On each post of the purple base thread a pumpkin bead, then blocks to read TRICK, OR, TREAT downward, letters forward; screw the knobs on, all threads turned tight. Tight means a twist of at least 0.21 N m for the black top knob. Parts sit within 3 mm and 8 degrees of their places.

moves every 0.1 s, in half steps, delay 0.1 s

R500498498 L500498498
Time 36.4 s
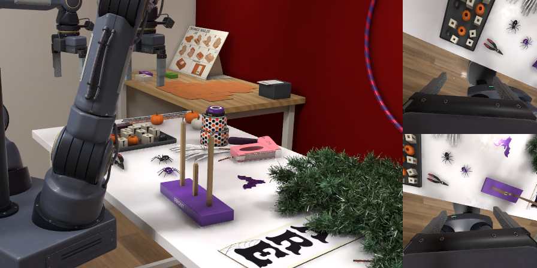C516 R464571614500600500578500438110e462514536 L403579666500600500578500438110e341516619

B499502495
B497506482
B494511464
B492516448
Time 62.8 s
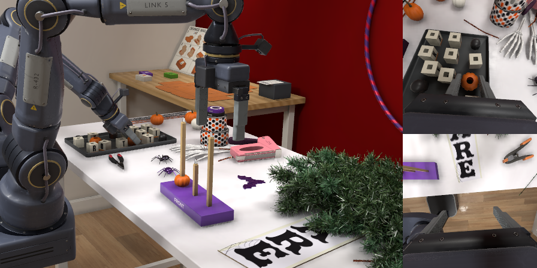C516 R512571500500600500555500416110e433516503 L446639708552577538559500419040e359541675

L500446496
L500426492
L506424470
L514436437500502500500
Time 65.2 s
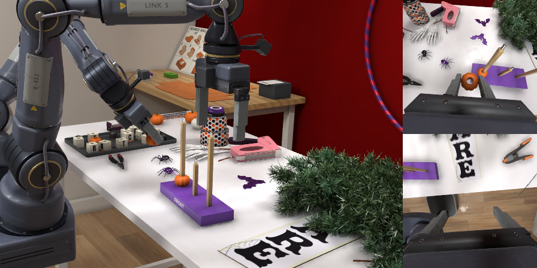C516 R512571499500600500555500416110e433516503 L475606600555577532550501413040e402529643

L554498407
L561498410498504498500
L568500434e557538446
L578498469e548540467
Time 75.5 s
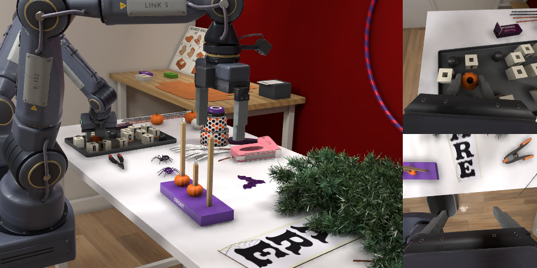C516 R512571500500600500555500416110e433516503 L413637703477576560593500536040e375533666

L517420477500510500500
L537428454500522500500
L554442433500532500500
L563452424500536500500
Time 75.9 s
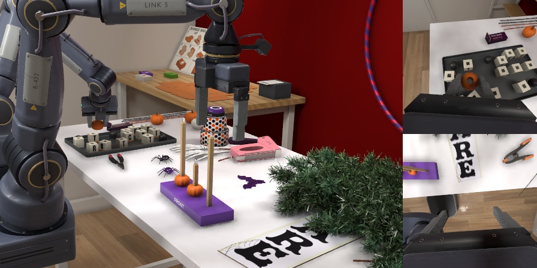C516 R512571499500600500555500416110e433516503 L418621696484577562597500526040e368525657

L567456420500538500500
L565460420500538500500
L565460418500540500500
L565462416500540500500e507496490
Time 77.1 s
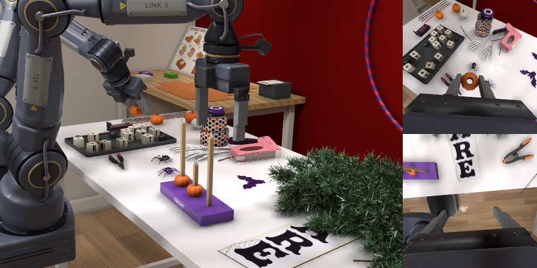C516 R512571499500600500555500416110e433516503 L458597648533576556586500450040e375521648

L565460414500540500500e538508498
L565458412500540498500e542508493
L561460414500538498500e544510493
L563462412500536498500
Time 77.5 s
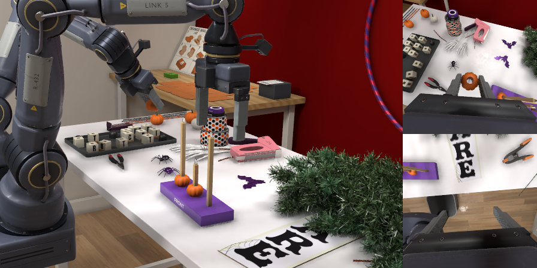C516 R512571499500600500555500416110e433516503 L474588628548577543567500425040e386523647

L563468408500532500500
L560476406500526500500
L556484404500516498500
L556494400500508498500e581526447
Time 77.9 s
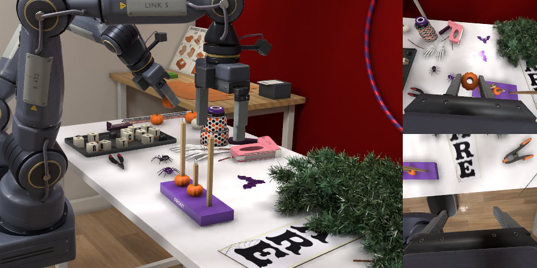C516 R512571499500600500555500416110e433516503 L485583612555577533551501414040e395525644

L552500401e582530437
L550502401e576530429
L550502399e569530420
L550502403e561534414
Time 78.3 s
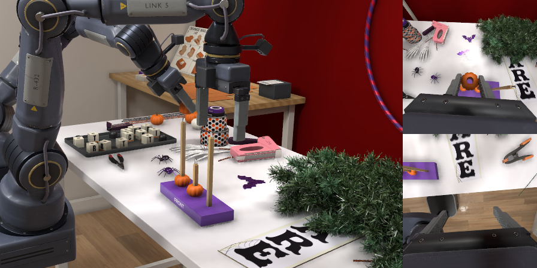C516 R512571499500600500555500416110e433516503 L497582591556577531548501412040e412531631

L548502407e553536413
L543502417e543536417
L534502432
L523500454
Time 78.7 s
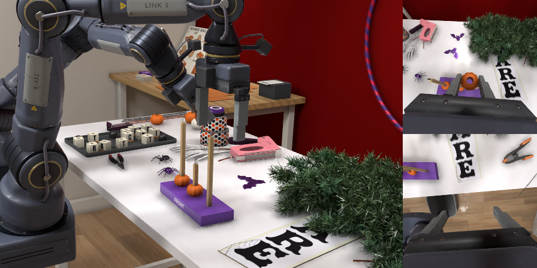C516 R512571499500600500555500416110e433516503 L508583570556577531548501412040e425540609

L510498473
hold
L498498498
hold
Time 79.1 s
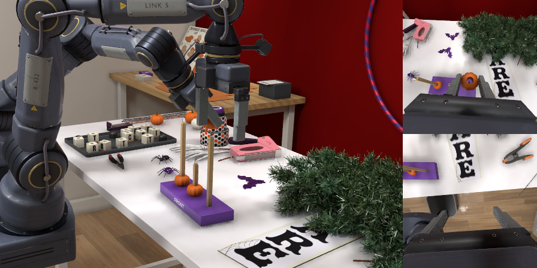C516 R512571499500600500555500416110e433516503 L511583565556577531548501412040e426541605

hold
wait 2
L494498502
hold
hold
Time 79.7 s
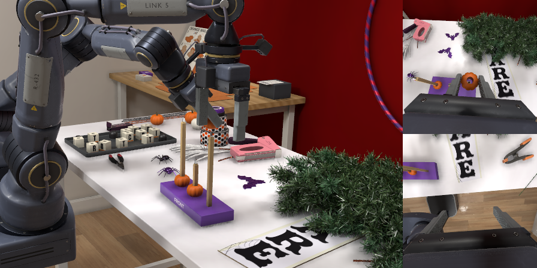C516 R512571499500600500555500416110e433516503 L511583565556576531548500412040e426541606

hold
L498510502
L498522502
L498528502
L496530500
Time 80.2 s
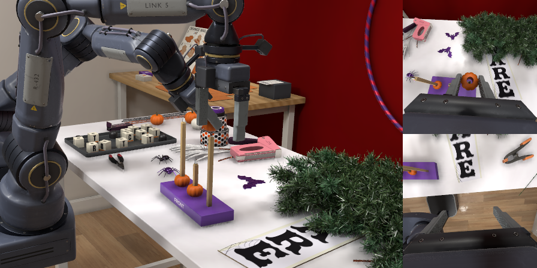C516 R512571499500600500555500416110e433516503 L511586565556576531548500412040e426542606

L496536500
L496548500
L496566500e517522509
L496582500
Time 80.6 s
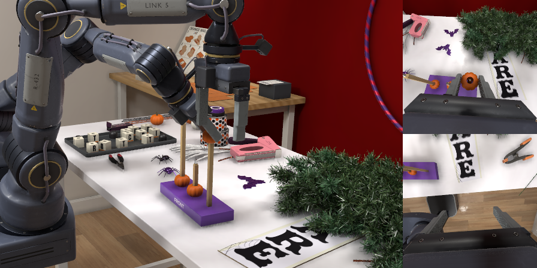C516 R512571499500600500555500416110e433516503 L511594565557576531548500412040e427543607

L496592500
L496592500
L496594502
L496592502e524540499
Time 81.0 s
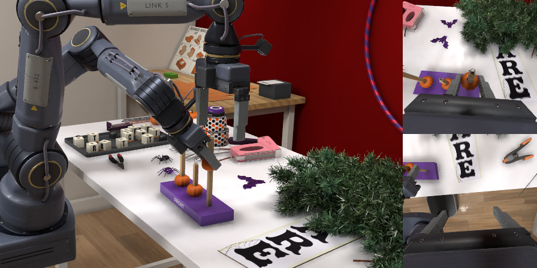C516 R512571499500600500555500416110e433516503 L511614565557576531548500412040e432550607

L498580500
L498568500
L498546500
L496528500500502500497
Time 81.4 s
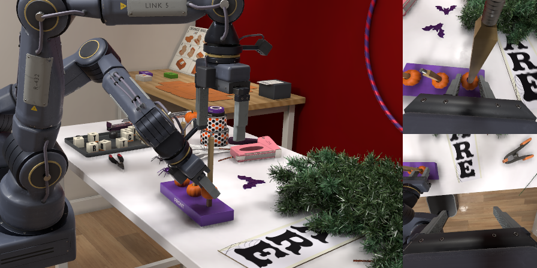C516 R512571499500600500555500416110e433516503 L511629565556576531548500412039e435556607

L496512500
hold
hold
hold
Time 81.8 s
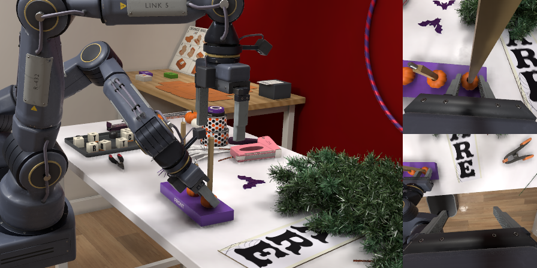C516 R512571499500600500555500416110e433516503 L511633565557576531547500412039e436557606

hold
hold
L498498500500498500508
hold
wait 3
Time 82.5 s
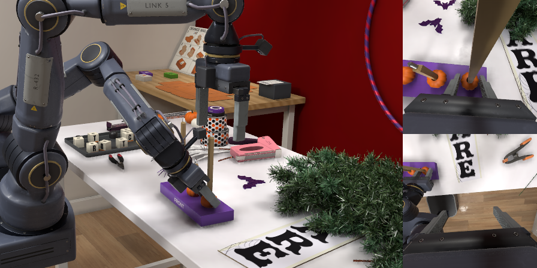C516 R512571499500600500555500416110e433516503 L511633565556577531548500412047e436557606

hold
L488496497
L471492488
L447488481
L421482481500496500500e482468499
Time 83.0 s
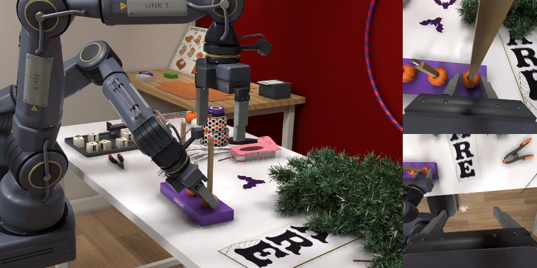C516 R512571499500600500555500416110e433516503 L509633564556577531548500412047e436556606

L413482511500488500500e479462515
L421482557500480500500e476460538
L434482594500472500500e471458556
L438484608500470500500e470462562
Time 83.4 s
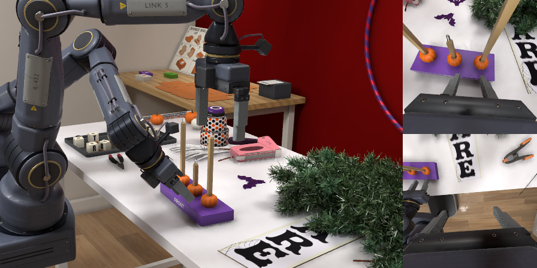C516 R512571499500600500555500416110e433516503 L491629569553576536556500417047e430546612

L440484608500470500500e468464560
L439484612500470500500e464464562
L440484608500470500500e461468558
L442486608500470502500
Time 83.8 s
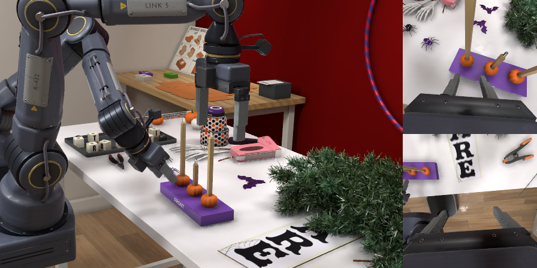C516 R512571499500600500555500416110e433516503 L481626588547576545570500428047e424540622

L445488612500470502500
L453490611500470500500
L461492617500470500500e457484557
L471496618500470500500e461492556
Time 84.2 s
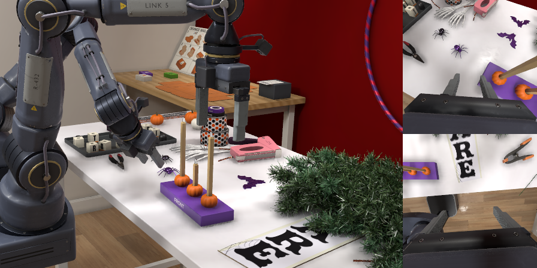C516 R512571499500600500555500416110e433516503 L469624613535577554584499447047e412533636

L477498620500470500500e463496552
L481500617502472500500
L481500615502472500500
L481500619500470500500
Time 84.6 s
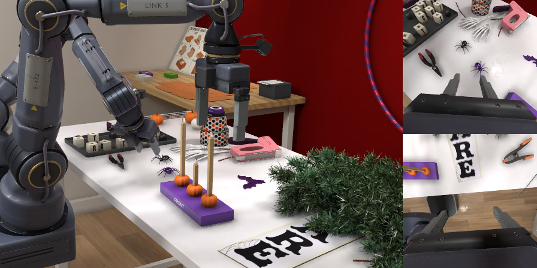C516 R512571499500600500555500416110e433516503 L466624634525577559593500462047e407533644

L483500621500470500500
L483500619500472500500e472508540
L481500617500472500500e476512540
L481500615500472500500
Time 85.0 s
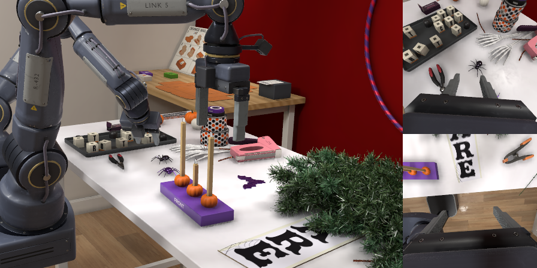C516 R512571499500600500555500416110e433516503 L463624659511577563598500482047e400533652

L483500617500472500500
L483500615500472500500
L483500617502472500500
L483500615502472500500
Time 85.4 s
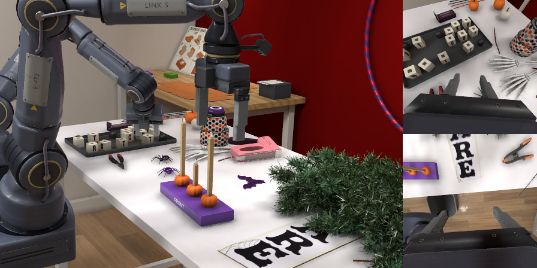C516 R512571499500600500555500416110e433516503 L459625683498577564600500503047e396536658

L483500615500472498500e500530532
L483500615500472498500e502536534
L481500617502472500500e508540534
L483500613502472500500
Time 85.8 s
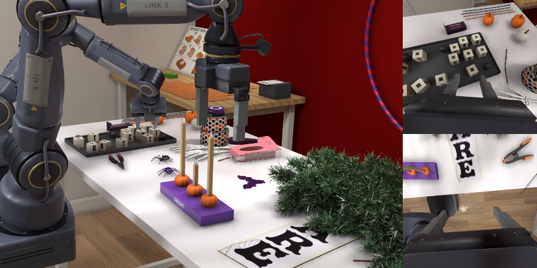C516 R512571499500600500555500416110e433516503 L456625706486577562597500523047e396541665

L483500613500472500500
L485500615500472500500
L484502607502474500500
L486500597502476498500
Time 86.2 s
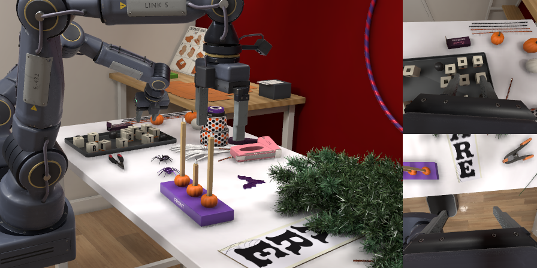C516 R512571499500600500555500416110e433516503 L453625733471577557590501544047e402554672

L487500577502480500500
L491498553500486500500
L496498528
L497496512502498500500
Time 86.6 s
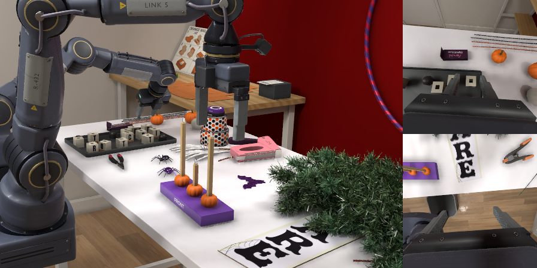C516 R512571500500600500555500416110e433516503 L451626746465577553584501555047e407563674

hold
hold
hold
hold
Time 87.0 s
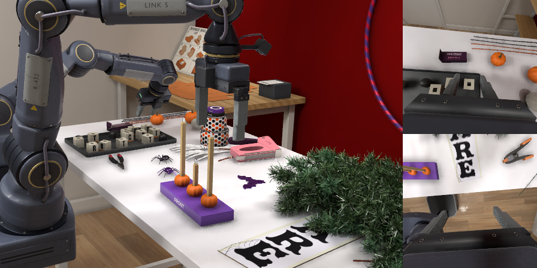C516 R512571499500600500555500416110e433516503 L450625748464577553583500555047e407565674

hold
L500500498
L502500498
hold
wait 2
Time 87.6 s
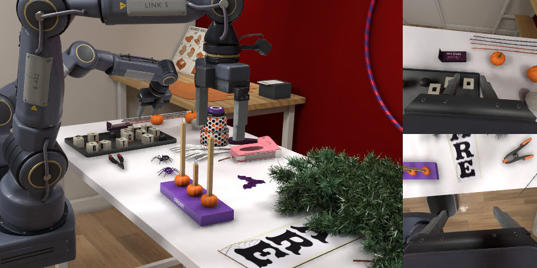C516 R512571499500600500555500416110e433516503 L451626748464576554583500555047e408565674

L498498498500500498497
hold
hold
hold
hold
